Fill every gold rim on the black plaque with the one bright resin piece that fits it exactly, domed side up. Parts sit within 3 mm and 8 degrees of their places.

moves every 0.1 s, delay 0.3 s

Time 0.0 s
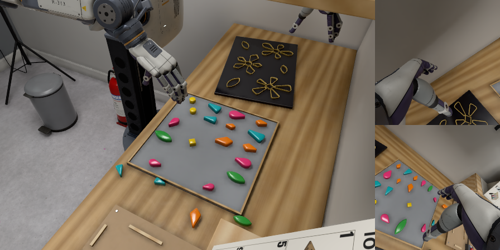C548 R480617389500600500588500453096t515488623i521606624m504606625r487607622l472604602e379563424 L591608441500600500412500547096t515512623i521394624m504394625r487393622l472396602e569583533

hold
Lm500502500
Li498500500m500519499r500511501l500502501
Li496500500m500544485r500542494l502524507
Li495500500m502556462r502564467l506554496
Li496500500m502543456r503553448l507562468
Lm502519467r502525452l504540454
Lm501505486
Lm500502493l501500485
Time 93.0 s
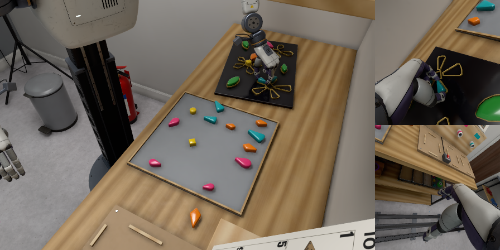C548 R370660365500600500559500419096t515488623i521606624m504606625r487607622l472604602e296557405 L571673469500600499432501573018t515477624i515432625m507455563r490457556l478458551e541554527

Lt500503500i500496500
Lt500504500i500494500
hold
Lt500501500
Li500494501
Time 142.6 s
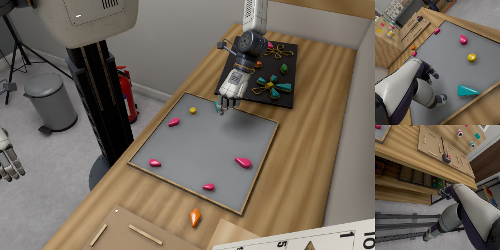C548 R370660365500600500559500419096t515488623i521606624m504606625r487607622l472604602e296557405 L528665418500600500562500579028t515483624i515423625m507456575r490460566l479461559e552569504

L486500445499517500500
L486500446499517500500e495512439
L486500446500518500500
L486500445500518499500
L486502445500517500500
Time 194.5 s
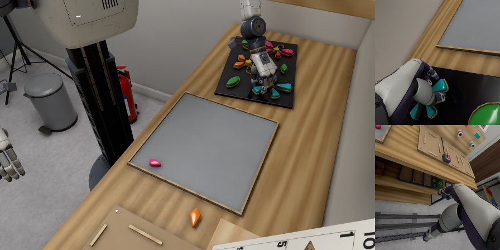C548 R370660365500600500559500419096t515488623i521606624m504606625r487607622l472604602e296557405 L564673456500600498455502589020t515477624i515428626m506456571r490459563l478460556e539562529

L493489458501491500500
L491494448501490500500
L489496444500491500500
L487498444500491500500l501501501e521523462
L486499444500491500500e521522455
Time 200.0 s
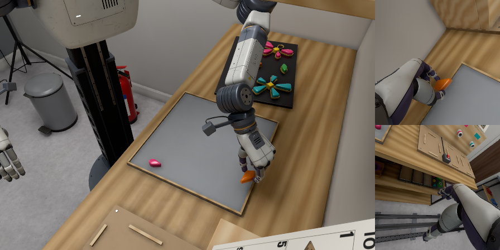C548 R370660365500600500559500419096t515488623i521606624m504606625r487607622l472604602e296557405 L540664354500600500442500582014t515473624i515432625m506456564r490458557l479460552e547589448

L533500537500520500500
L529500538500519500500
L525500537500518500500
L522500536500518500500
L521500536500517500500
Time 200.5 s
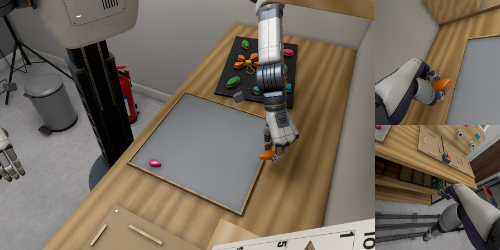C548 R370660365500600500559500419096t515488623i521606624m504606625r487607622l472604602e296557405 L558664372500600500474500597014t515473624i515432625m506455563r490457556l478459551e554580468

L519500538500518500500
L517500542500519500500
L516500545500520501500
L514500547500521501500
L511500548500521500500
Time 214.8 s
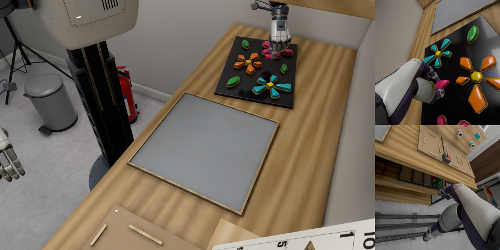C548 R370660365500600500559500419096t515488623i521606624m504606625r487607622l472604602e296557405 L585664500500600500499500600008t515468624i516435625m507455563r490457556l478458551e533559537

hold
L501499502501498500500
L508499512500492500500
L514500524500485500500
L517500530500481500500
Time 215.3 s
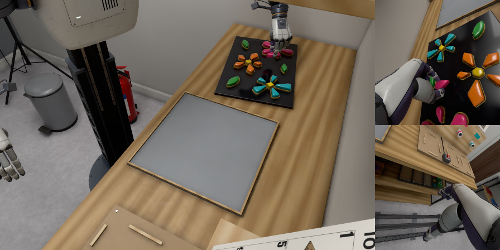C548 R370660365500600500559500419096t515488623i521606624m504606625r487607622l472604602e296557405 L587664503500600500493500600008t515468624i516435625m507455563r490457556l478458551e531561538

L517500532500480500500
L517500531500480499500
L517500532500479499500e489512508
L517501532500479500500e489516507
L517504532500480500500e490517504
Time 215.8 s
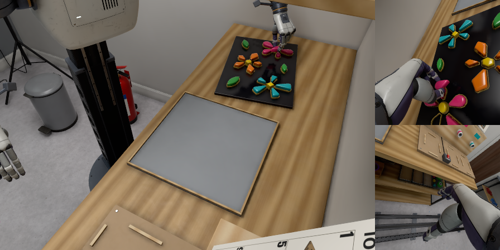C548 R370660365500600500559500419096t515488623i521606624m504606625r487607622l472604602e296557405 L594664516500600500465500594008t515468624i516435625m507455563r490457556l478458551e528564541

L515507529501480500500t502493498e492517503
L513509526501480500500e493516502
L510509519500483499500e493515502
L507507512500487499500e492513502
L503504506e494509502
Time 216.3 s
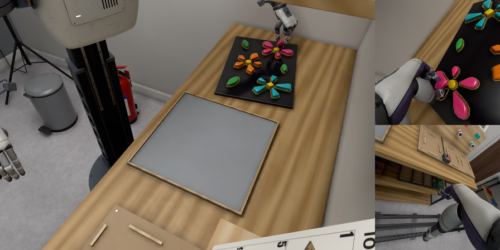C548 R370660365500600500559500419096t515488623i521606624m504606625r487607622l472604602e296557404 L603666531499600500434500575008t516468624i516435625m507455563r490457556l478458551e523571544

L501501502501497500500e497505502
Le499501501
hold
L500500500
hold
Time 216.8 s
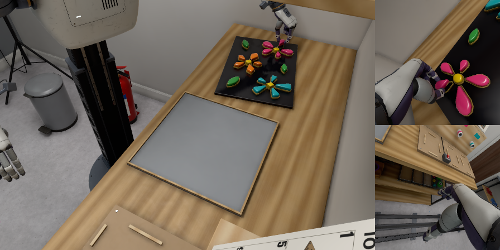C548 R370660365500600500559500419096t515488623i521606624m504606625r487607622l472604602e296557404 L605668536500600500423500563008t516468624i516435625m507455563r490457556l478458551e520577545

L502500500499501499500e496511500
L501505501497502500500e490531497
L499511501497501502500e490539493
L498513500e495529493
L500508500e499514495
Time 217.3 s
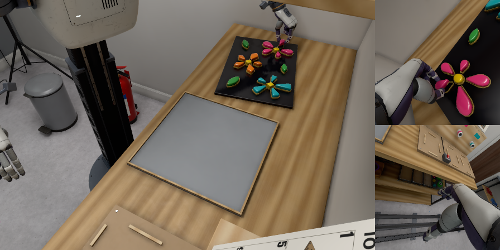C548 R370660365500600500559500419096t515488623i521606624m504606625r487607622l472604602e296557404 L606668536500600499423501564008t516468624i516435625m507455563r490457556l478458551e520579545

L500505500e500508497
L500504500e500507497
L500504501t499492498e500508497
L501503501t500496499i500503499e500506497
Lt500499500i500500501
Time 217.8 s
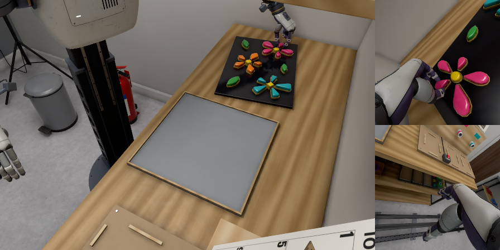C548 R370660365500600500559500419096t515488623i521606624m504606625r487607622l472604602e296557404 L605673536498600497423500564008t516468624i516436625m507455563r490457556l478458551e517591542

Lt500502500i500498500
Lt500504500i500497500
Lt500503500
hold
Lt500503500i500501500m500501503r500501502l500501501
Lt499503500i500500501m500501506r500503503l501502505
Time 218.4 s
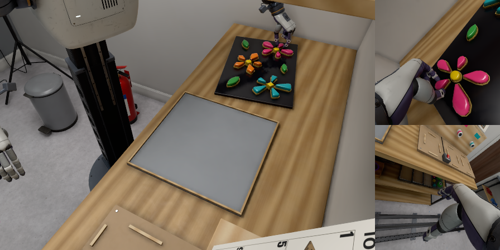C548 R370660365500600500559500419096t515488623i521606624m504606625r487607622l472604602e296557404 L605674536498600497423500564011t516470624i516434625m507455563r490457556l478458551e517593541

L500497500t499503500r500502506l500501503
L500493500m500500506r500501504l501502505
L500486499500501500500i499499500m500499504r500500503l500501504e495497505
L499478499500502500500m500500502r500500502e492494508
L496468497500504500500t500511500i500489499m500500502r500500502l500500502
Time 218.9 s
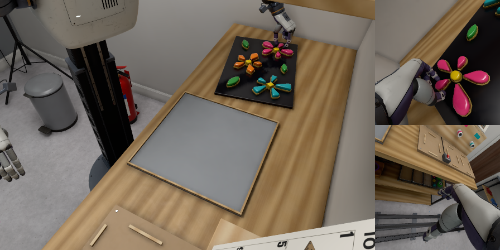C548 R370660365500600500559500419096t515488623i521606624m504606625r487607622l472604602e296557404 L606673536498600497423500564016t516474624i516432626m507456568r490460560l478459555e517593542

L490458493501507500500t500515500i500485499r500500502
L484453488500510500500i500487500m499500502r500500502l501500501
L478454484500511500500i500493500m499501502r500500502
L474458480500511500500m500501502r500500502
L471463477500510500500
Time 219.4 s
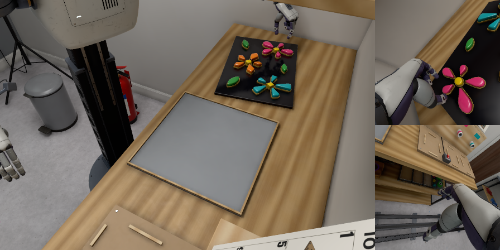C548 R370660365500600500559500419096t515488623i521606624m504606625r487607622l472604602e296557405 L603658534499600499429500570032t515485624i515420625m507456572r490460564l478461559e512587547

L467467474500510500500
L465470472500511500500
L463474472500511500500
L461476470499511500500
L460479469499511501500
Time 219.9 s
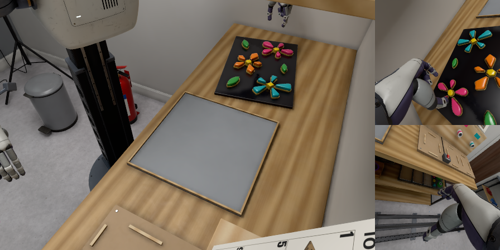C548 R370660365500600500559500419096t515488623i521606624m504606625r487607622l472604602e296557405 L588637523500600500443500582038t515490624i515416625m506457574r490460566l479461559e499577556

L460482469499511501500
L461484470499511501500
L464487472500510500500
L470490477500510500500e488500501
L478493483499508500500
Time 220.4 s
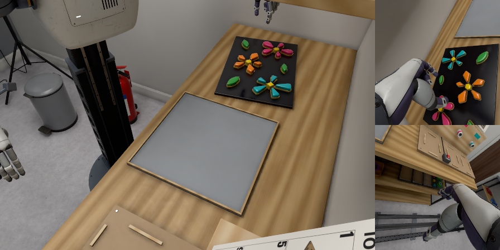C548 R370660365500600500559500419096t515488623i521606624m504606625r487607622l472604602e296557405 L568626508500600500460500592038t515490624i515416625m506457574r490460566l479461559e487571560

L488496489499506501500
L495499496
L499500499
hold
hold
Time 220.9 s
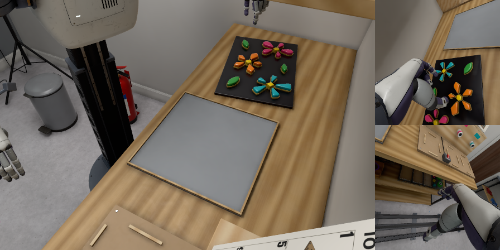C548 R370660365500600500559500419096t515488623i521606624m504606625r487607622l472604602e296557404 L556622499500600500473500596038t515490624i515416625m506457574r490460566l479461559e481570561

hold
hold
hold
hold
hold
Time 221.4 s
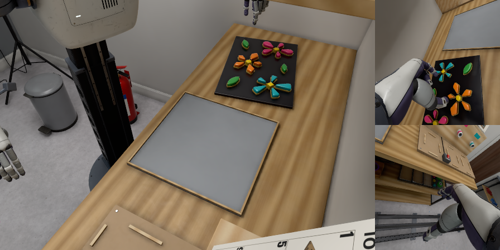C548 R370660365500600500559500419096t515488623i521606624m504606625r487607622l472604602e296557404 L556622499500600500473500596038t515490624i515416625m506457574r490460566l479461559e481570561

hold
hold
hold
hold
hold
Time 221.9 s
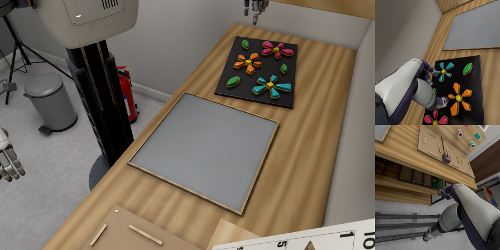C548 R370660365500600500559500419096t515488623i521606624m504606625r487607622l472604602e296557404 L556622499500600500473500596038t515490624i515416625m506457574r490460566l479461559e481570561

done
